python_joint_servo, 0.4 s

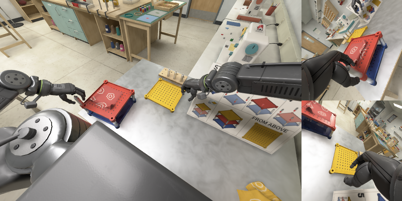R joints 115 17 -122 106 93 -28 27, 465 62 167, -3 -2 -100, 47 88 -3, 18, tips 13 18 104, 13 61 105, 5 37 62, -8 34 55, -19 34 49. L joints 98 146 -100 119 117 -63 -60, 184 503 142, 8 -3 -100, -90 42 -9, 32, tips 12 -17 104, 20 -61 105, 6 -61 105, -9 -35 53, -18 -33 48. Torso joints 700. Base. Head 32 54. Camera 114 41 560, 50 31 -81, 53 -85 0
right.servo_j([2.014, 0.299, -2.130, 1.843, 1.630, -0.492, 0.465])
right.gripper.move(0.018)
right.move_thumb(0.013, 0.018, 0.104)
right.move_index(0.013, 0.061, 0.105)
right.move_middle(0.005, 0.037, 0.062)
right.move_ring(-0.008, 0.034, 0.055)
right.move_little(-0.019, 0.034, 0.049)
left.servo_j([1.702, 2.540, -1.745, 2.082, 2.041, -1.100, -1.048])
left.gripper.move(0.032)
left.move_thumb(0.012, -0.017, 0.104)
left.move_index(0.020, -0.061, 0.105)
left.move_middle(0.006, -0.061, 0.105)
left.move_ring(-0.009, -0.035, 0.053)
left.move_little(-0.018, -0.033, 0.048)
torso.move(0.700)
base.move(0.000, 0.000, 0.000)
head.move(0.559, 0.944)

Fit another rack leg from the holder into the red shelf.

right.move_thumb(0.013, 0.017, 0.104)
right.move_index(0.012, 0.061, 0.105)
right.move_little(-0.018, 0.034, 0.049)
left.servo_j([1.694, 2.539, -1.716, 2.085, 2.053, -1.114, -1.036])
left.move_index(0.020, -0.062, 0.105)
left.move_middle(0.006, -0.062, 0.105)
left.move_ring(-0.009, -0.034, 0.055)
left.move_little(-0.018, -0.032, 0.050)
